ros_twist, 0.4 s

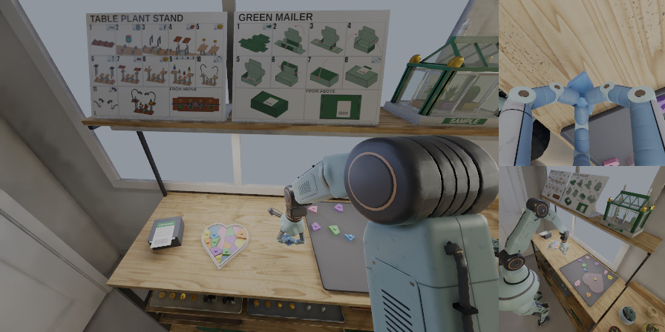R 446 79 82, -1 -1 -100, 49 -87 1, 9, tips 0 -12 132, 11 6 132, -11 6 132. Base. Camera 57 216 722, 81 5 -58, 6 -100 0

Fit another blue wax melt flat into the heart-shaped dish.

twist: {linear: {x: 0.073, y: 0.314, z: 0.000}, angular: {x: -0.01, y: -0.01, z: 0.80}}
gripper: {position: 0.000}
thumb: {thumb_x: 0.000, thumb_y: 0.000, thumb_z: 0.000}
index: {index_x: 0.000, index_y: 0.000, index_z: 0.000}
middle: {middle_x: 0.000, middle_y: 0.000, middle_z: 0.000}
cmd_vel: {linear: {x: 0.000, y: 0.000}, angular: {z: 0.000}}
